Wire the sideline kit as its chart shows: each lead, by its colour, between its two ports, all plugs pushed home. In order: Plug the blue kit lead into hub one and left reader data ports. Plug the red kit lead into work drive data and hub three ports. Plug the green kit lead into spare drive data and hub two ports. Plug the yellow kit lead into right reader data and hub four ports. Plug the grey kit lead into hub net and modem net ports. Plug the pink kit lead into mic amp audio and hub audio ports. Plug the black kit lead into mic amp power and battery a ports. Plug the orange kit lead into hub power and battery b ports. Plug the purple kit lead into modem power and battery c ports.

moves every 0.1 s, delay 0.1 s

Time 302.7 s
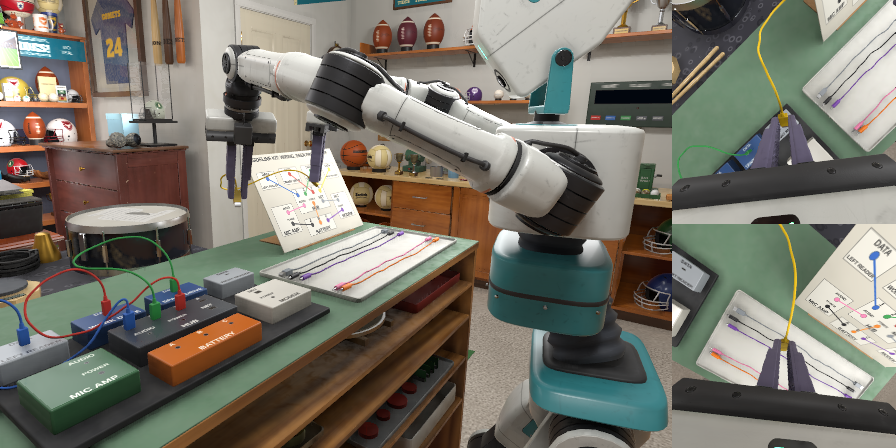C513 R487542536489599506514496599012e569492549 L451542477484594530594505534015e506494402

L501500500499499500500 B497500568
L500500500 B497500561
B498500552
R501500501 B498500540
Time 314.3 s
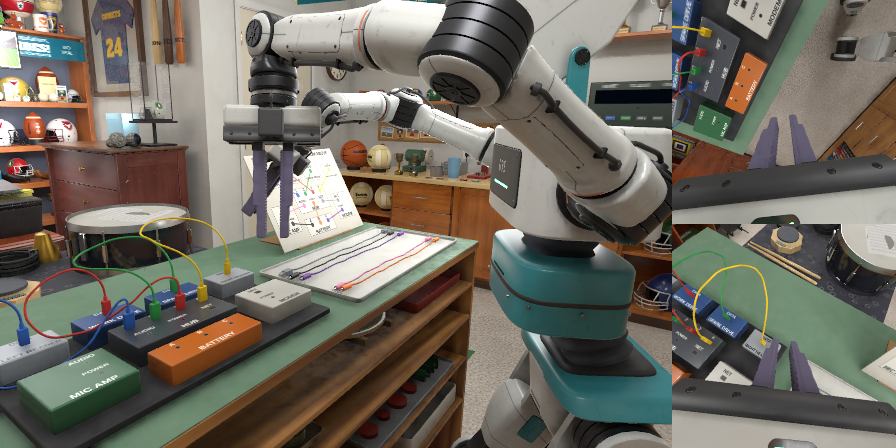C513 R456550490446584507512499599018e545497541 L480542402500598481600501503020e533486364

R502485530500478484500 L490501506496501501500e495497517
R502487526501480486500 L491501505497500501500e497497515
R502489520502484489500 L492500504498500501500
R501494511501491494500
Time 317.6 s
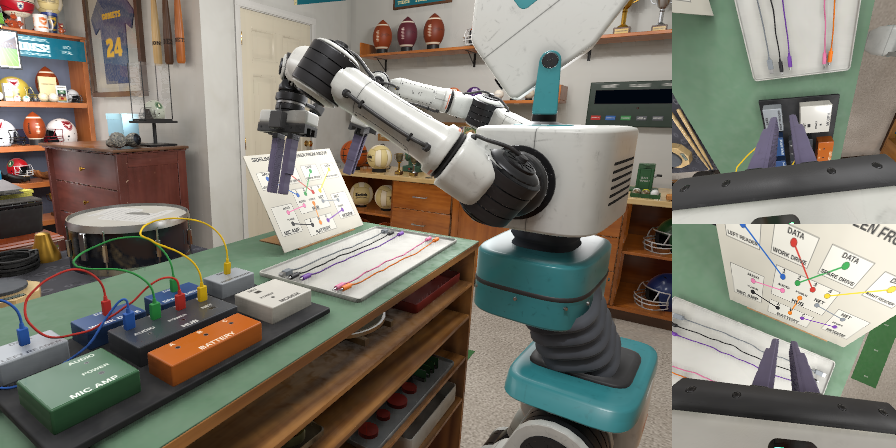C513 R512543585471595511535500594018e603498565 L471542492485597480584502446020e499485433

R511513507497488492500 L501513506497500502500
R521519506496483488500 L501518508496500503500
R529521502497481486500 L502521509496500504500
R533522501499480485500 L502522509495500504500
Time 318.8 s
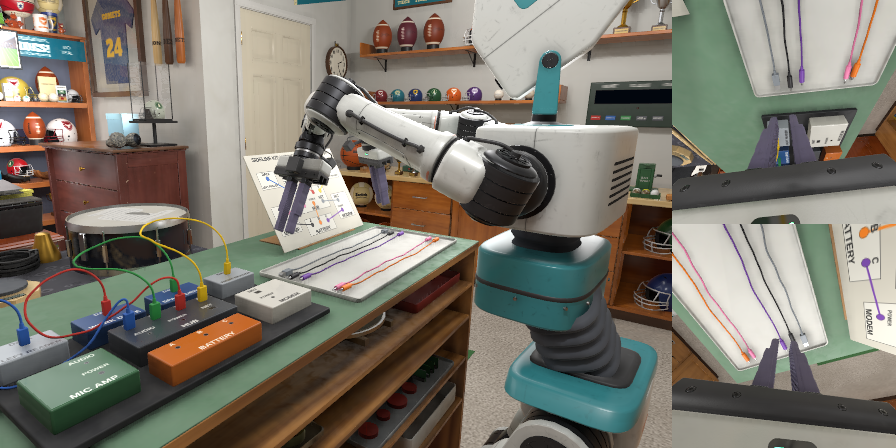C513 R541568594524596512455500589018e597508564 L473568503472588462584503445020e503497454

R506522522508479488500 L502522509496500504500
R502522524509479488500 L502522509495500503500
R499522526510480489500 L502522509495500503500
R500519522510482491500 L502519509496500504500
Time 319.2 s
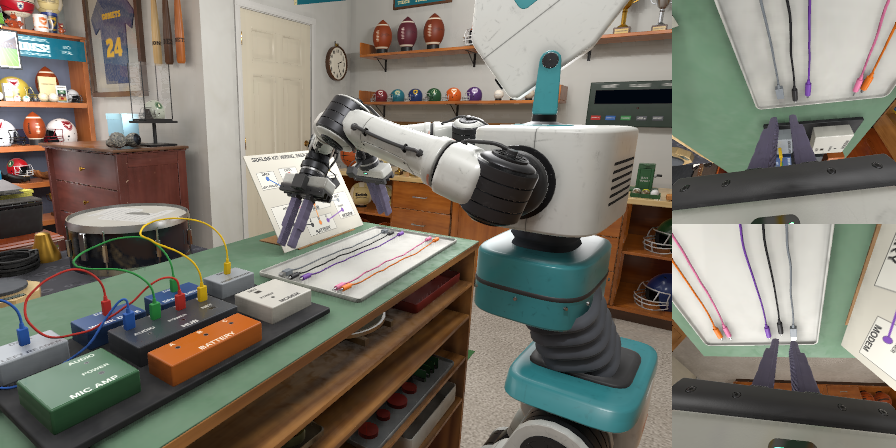C513 R543578604534588533430500571018e593513562 L474577507468584455584503446020e507504463

R503515516508485493500 L501516507497500503500
R503508508505492497500 L500509504
R501503503 L500503501500501501500
R499500500500500500500
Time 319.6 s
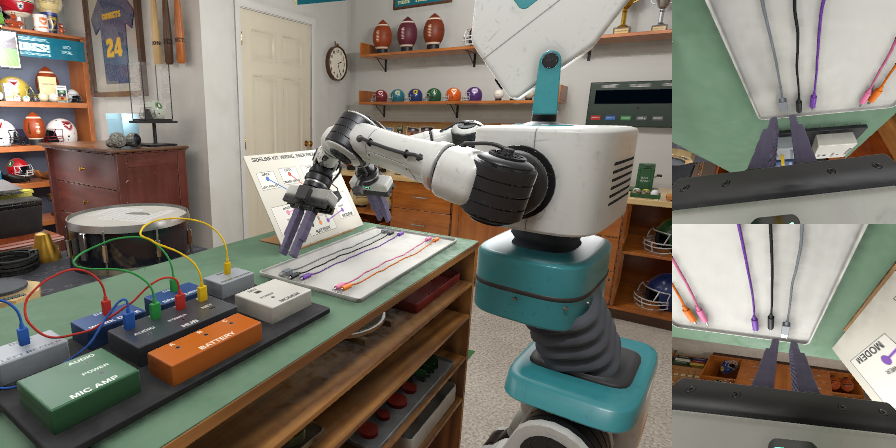C513 R543583610534581548418500558018e593516563 L474583510466581452584503446020e511512470

hold
hold
hold
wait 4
R500507499 L499507500
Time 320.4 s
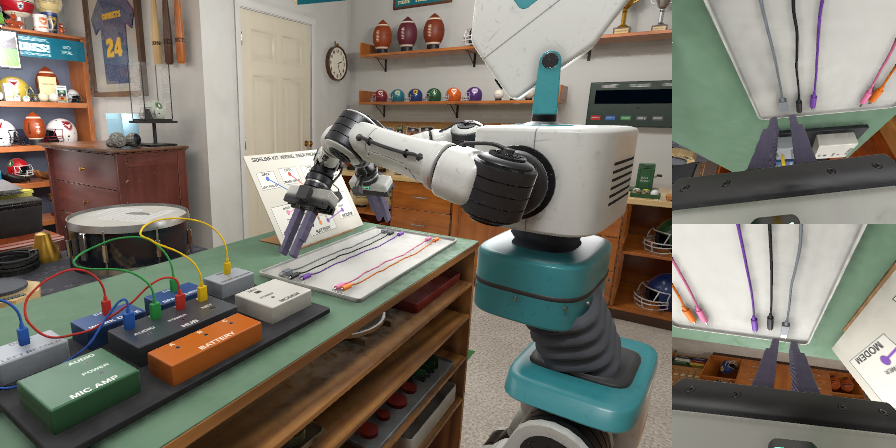C513 R543583610534581548418500558018e593516563 L474583509465581453583504445020e511511469

R500514499500499500500 L499514499
R500517500 L500517499
R500515500 L500515499
R500513499 L500513500
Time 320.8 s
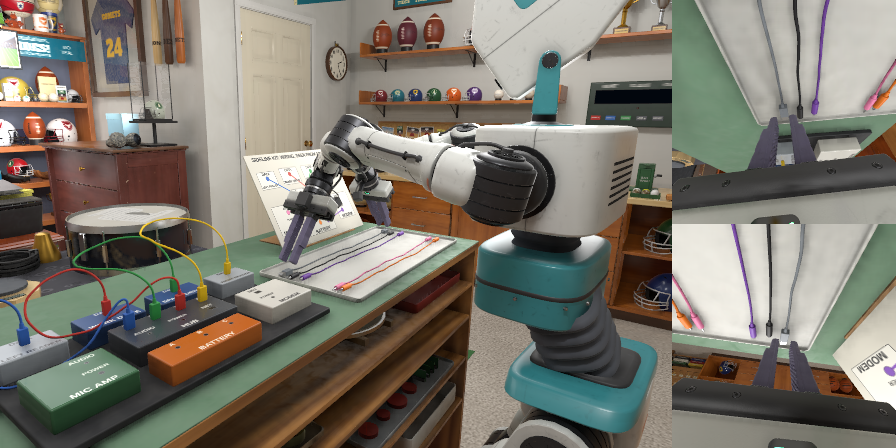C513 R543589610534581548418500557018e593519563 L474588509465581453583504445020e510514470

R500510500 L500511500
R500508500 L500508500
R500506500 L500506500
R500504500
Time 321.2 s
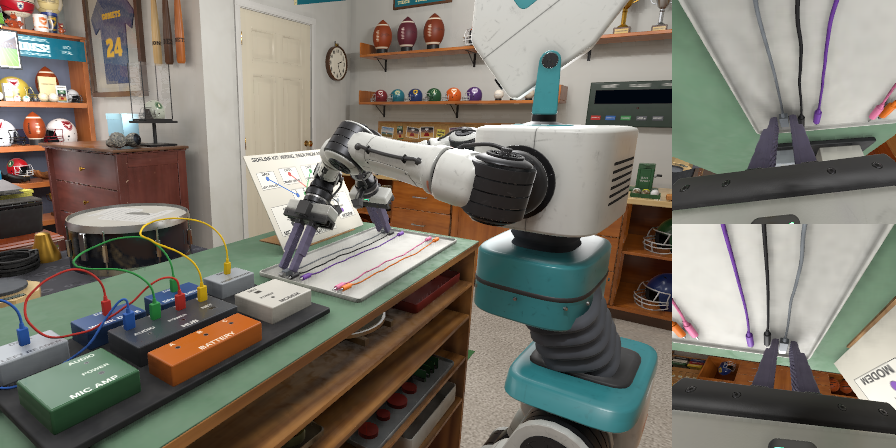C513 R543593610534581548418500557018e592520563 L474592509465581453583504445020e510516470

L500502500
hold
R500502500500500500481 L500502500500500499480
hold
hold
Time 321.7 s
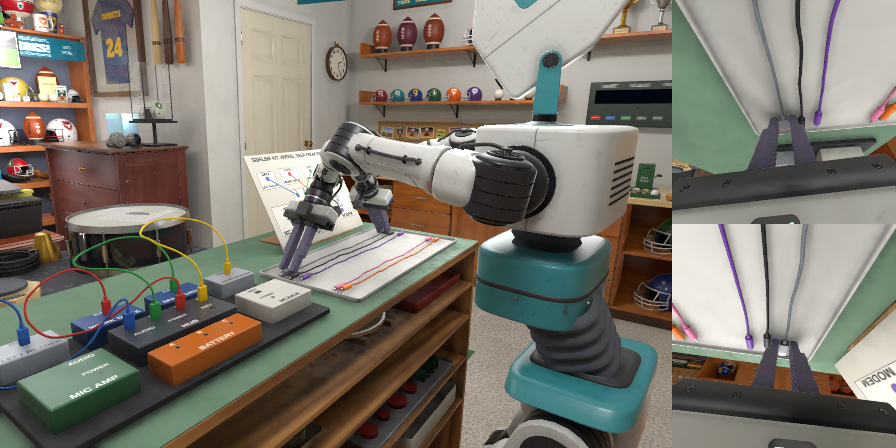C513 R543593610534581548418500557018e592521563 L474593509465581453583504445020e510517470

hold
hold
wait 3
R499492499498500501500 L499495501501500500500
R498482498497501503500 L500488502503500499500
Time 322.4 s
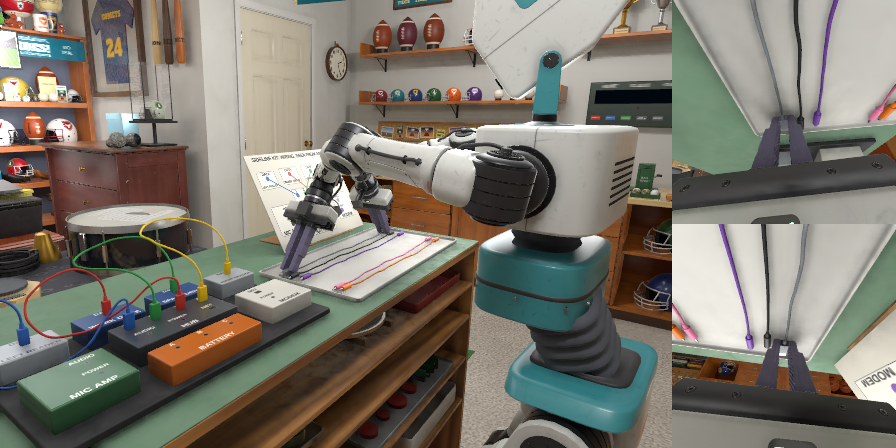C513 R543593610534581548418500557014e592521563 L474593509465581452583503445014e510517470

R497471496495504505500 L501481503504500497500
R497465492492508506500 L501477504505499496500
R498462487490513508500 L502476506507498495500e496480490
R499462482489516510500 L502474508509497494500
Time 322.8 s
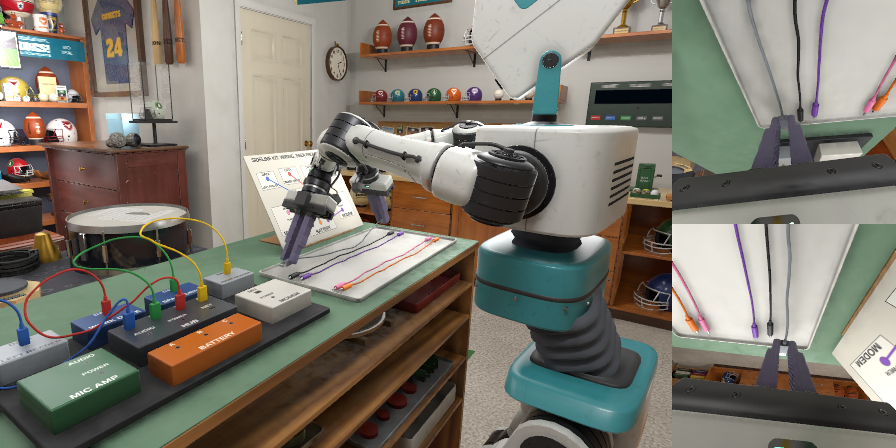C513 R542580607530588537423500564014e594513563 L475585511469585458584504446014e508509466

R501460479490518511500 L502471510511497493500
R501461479490519511500 L502470511512496492500
R499465480492520511500 L502471512513496491500
R497470482493520511500 L502471512513496491500
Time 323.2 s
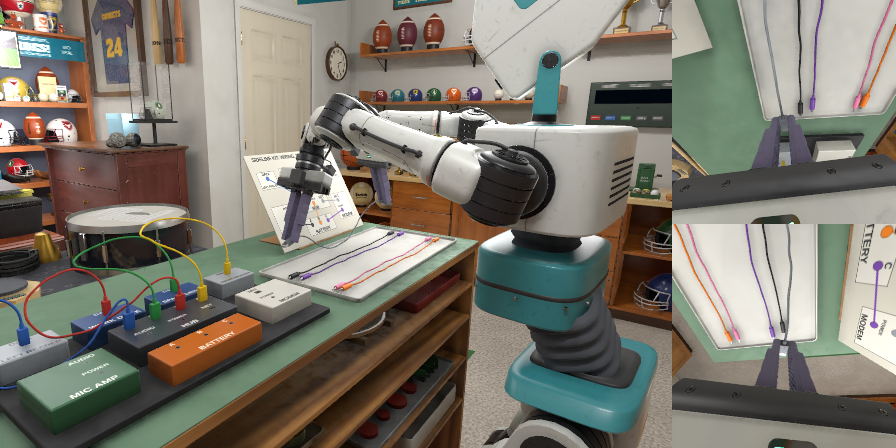C513 R542565599523595518440499580014e598507564 L475574514479593470587504450014e506503462

R495477485495521509500 L502471513513495492500
R494483487497523507500 L502472513513495493500
R492488489498524507500 L502475514513494493500
R490488491498523507500 L502478515513493494500
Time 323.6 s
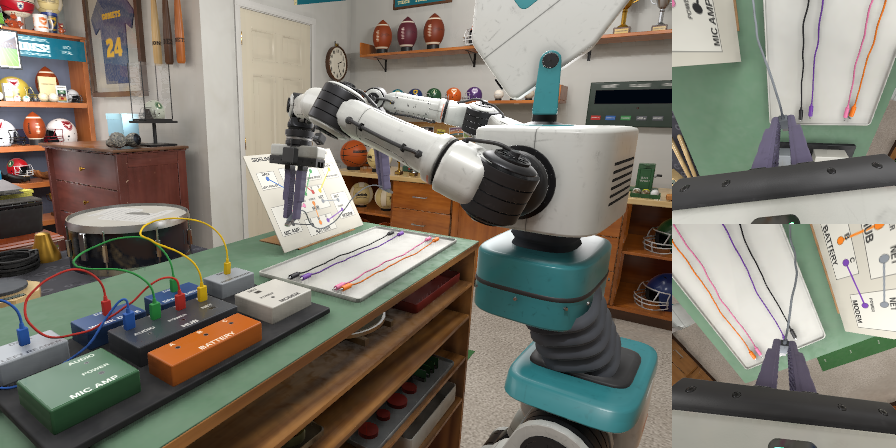C513 R540554592513599505470500595014e601503565 L476561520491599489590503457014e503498456

R488488493499523507500 L503480517512491495500
R487489494500523507500 L504482518512490495500
R486489494501523507500 L503484519512490495500
R485489495501524507500 L503485518512490496500
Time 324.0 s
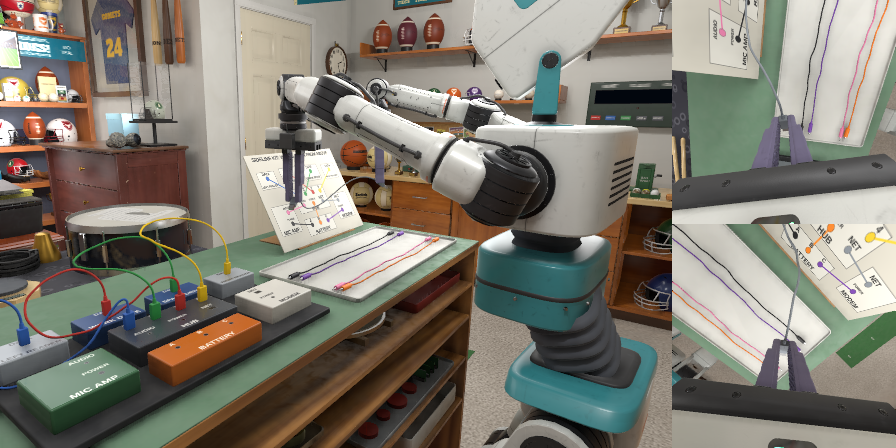C513 R535549589502600500509500600014e602500565 L477551528501600509596502471014e501496452

R486489495502524507500 L503485518512490497500
R488489493502523506500e505490499 L503485518512490497500
R492490493502520505500 L503486516511491497500
R494492493502516505500 L503488513509493498500
